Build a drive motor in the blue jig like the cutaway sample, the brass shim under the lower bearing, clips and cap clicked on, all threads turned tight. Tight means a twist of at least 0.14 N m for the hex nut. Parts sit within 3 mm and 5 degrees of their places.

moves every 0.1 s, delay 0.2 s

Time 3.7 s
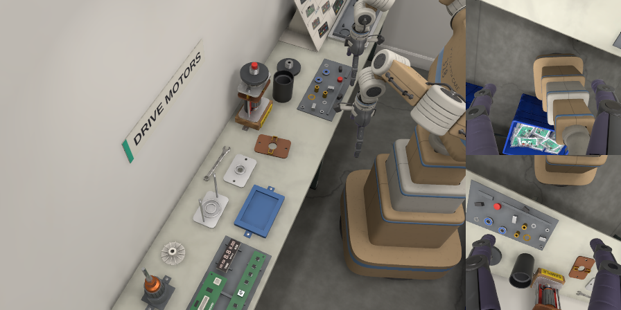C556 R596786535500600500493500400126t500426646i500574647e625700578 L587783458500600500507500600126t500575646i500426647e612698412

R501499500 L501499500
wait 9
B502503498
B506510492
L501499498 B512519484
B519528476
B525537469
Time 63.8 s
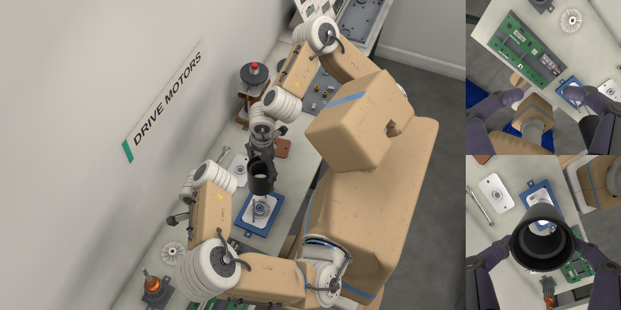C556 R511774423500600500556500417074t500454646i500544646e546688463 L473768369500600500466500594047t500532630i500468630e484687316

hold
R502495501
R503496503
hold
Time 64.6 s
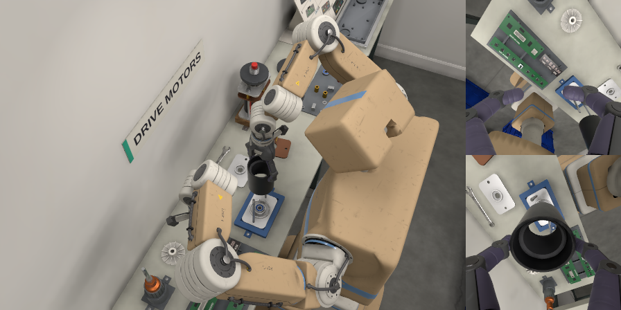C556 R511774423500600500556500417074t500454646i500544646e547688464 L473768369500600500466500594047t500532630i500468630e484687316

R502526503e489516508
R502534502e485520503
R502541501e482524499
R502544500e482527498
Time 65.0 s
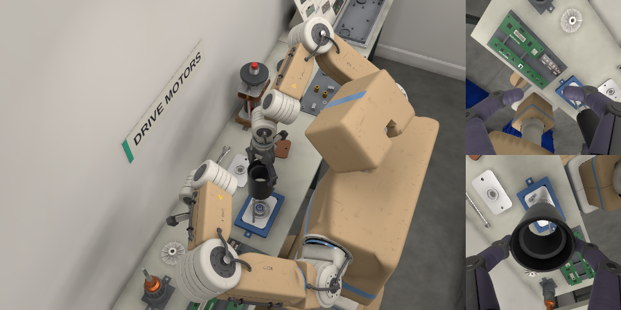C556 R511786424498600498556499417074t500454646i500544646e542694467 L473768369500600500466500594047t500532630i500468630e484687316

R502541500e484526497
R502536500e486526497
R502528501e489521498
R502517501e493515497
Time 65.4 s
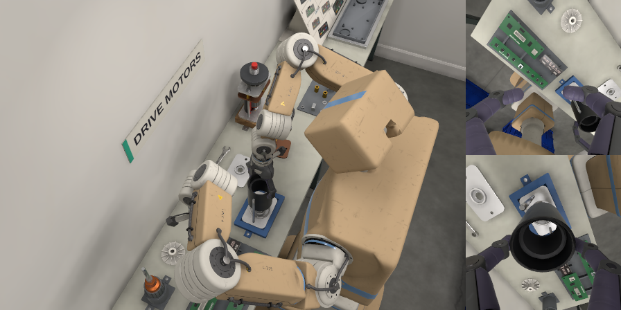C556 R511805424498600498556499417074t500454646i500544646e535706466 L473768369500600500466500594047t500532630i500468630e484687316

R502506501e497507498
Re500501500
hold
hold
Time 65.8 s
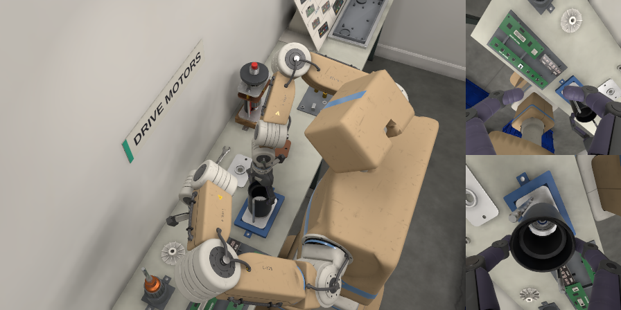C556 R511812424498600498556499417074t500454646i500544646e533710466 L473768369500600500466500594047t500532630i500468630e484687316

R501501500500500500500
R500507500501500499500
R501507500
R501503500
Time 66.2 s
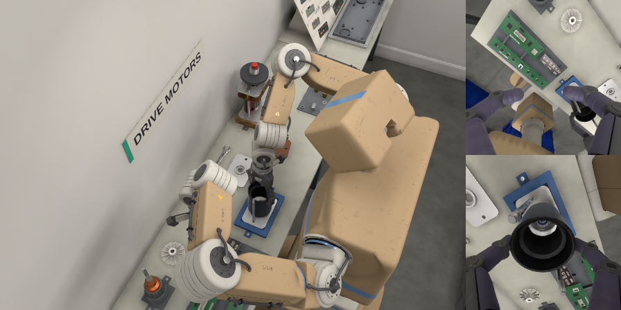C556 R511814424499600498556499417074t500454646i500544646e532712465 L473768369500600500466500594047t500532630i500468630e484687316

R502502500
R502502501
hold
hold
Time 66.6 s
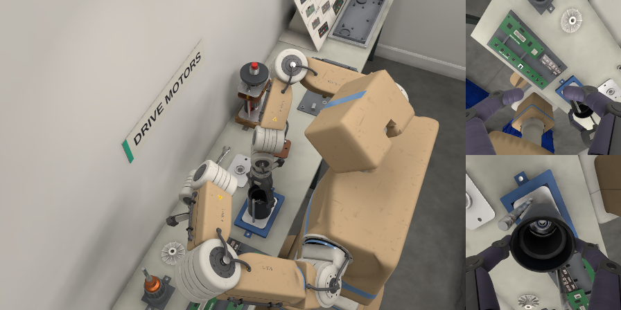C556 R511817424499600499556499417074t500454646i500544646e531714464 L473768369500600500466500594047t500532630i500468630e484687316

R501495500
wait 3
Lt500501502i500499503
Lt500510509i500490510
Lt500523515i500474516
Lt500532514i500468514
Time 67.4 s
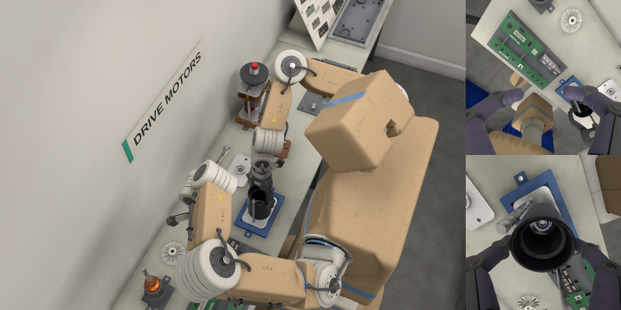C556 R511818424499600499556499417074t500454646i500544646e531715464 L473768369500600500466500594052t500534633i500466634e484687316

Lt500529508i500472508
Lt500521501i500481501
Lt500511499
hold
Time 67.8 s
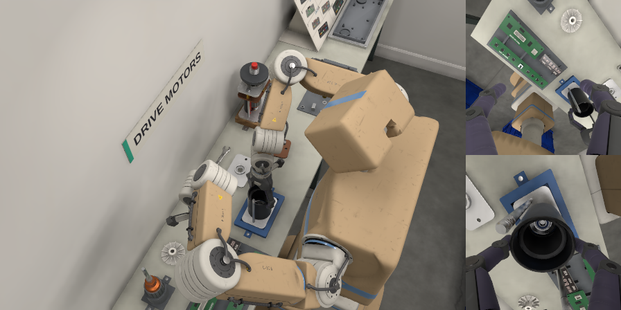C556 R511818424499600499556499417074t500454646i500544646e531715464 L473768369500600500466500594118t500567647i500433647e484687316

hold
R501498500t500520498i500470494 L491501497501496499500t500488500i500512500
Rt500501500i500500501 L480505492501491497500t500487500
Rt500498500i500502501 L468509487503484494500i500511500
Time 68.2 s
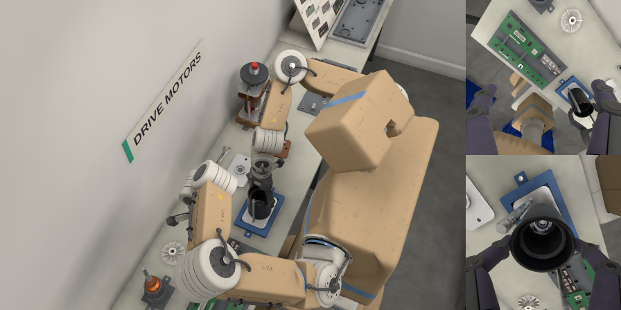C556 R511818424499600499556499417074t500454646i500544646e531715464 L472768369501600501464500593126t500572646i500429647e483688315

Rt500496500i500504500 L460511485504478492500t500493499i500510499
Rt500490500i500510500 L456513482506473492500t500494500i500511500
R502499501t500479499i500522499 L456514482508470492500t500494500i500511500
Rt500484500i500517500 L457513482509469492500t500494500i500512500
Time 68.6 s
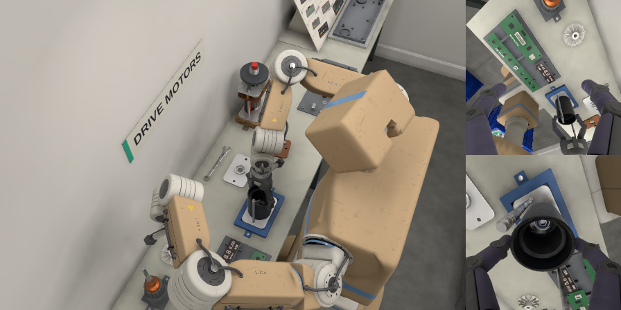C556 R511817424499600499556499417084t500448646i500549647e531715464 L456773363511599508439500579098t500559646i500444647e478696311

R502497501t500492500 L457513483509470493500t500493500i500512500
R502489501i500502500 L459512484509473495500t500492500i500512500
R502479501t500502500e506484501 L463511485508478497500t500492500i500512500
R502475503 L472508489505485499500t500492500i500512500
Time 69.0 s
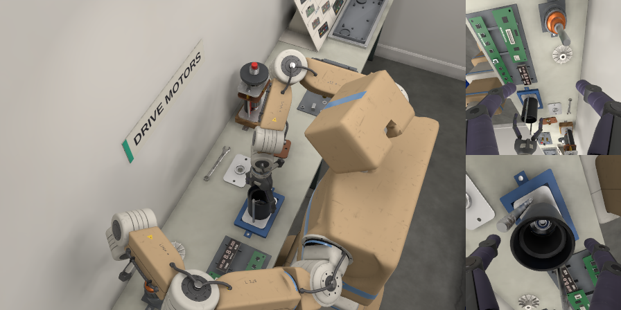C556 R511816424499600499556499417116t500433646i500566647e531714465 L438779356515595526412501547076t500551646i500458647e474705306

R503474507 L481505493503491500500t500492500i500505500
R504470515 L491501498t500492500i500505500
R507465522 L498499500500498501500t500489500i500503500
R512460530 Lt500497500i500506499
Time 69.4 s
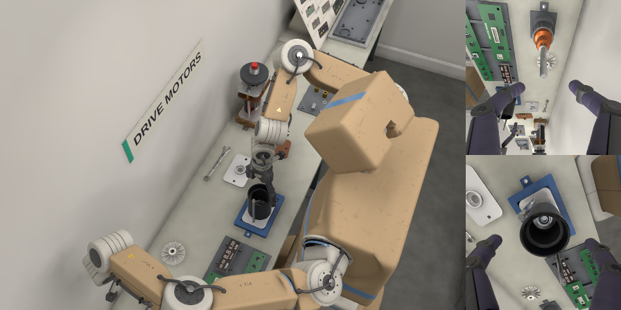C556 R512805427499600499556500417114t500435646i500566647e536705468 L428782353512593534406500533057t500541646i500467647e472709306

R516458537 Lt500485497i500525493
R520459543e538472534 Lt500497499i500504499
R523462545501500499500 Lt500483496i500518494
R526464545 L502498500t500502501i500487503
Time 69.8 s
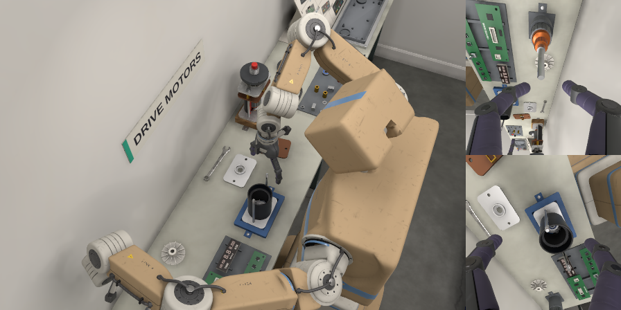C556 R519787444498600499556500417114t500435646i500566647e549694482 L428782353511593534405500532031t500529645i500481644e472709306

R526466543
R523468539501500499500
R519471532 Lt500503501
R514477524
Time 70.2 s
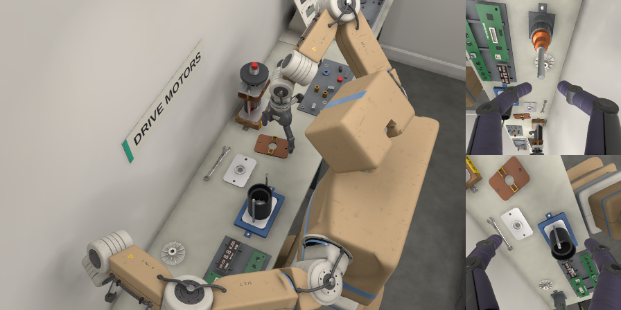C556 R527775459499600499556500417114t500435646i500566647e568687495 L428782353511593534405500532041t500530645i500472646e472709306

R510484517
R505491509
hold
hold
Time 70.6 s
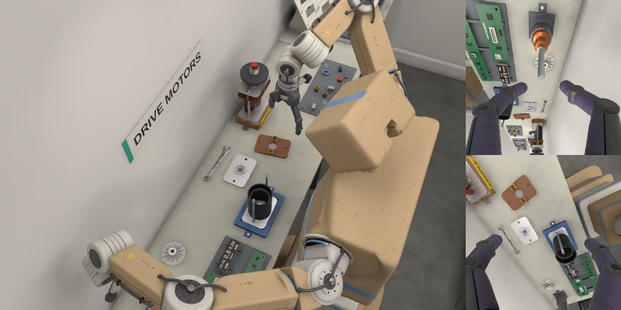C556 R531768466499600499556500417114t500435646i500566647e577685498 L428782353511594534405500532044t500531646i500470646e472709306

hold
R502499500
hold
L503497502
hold
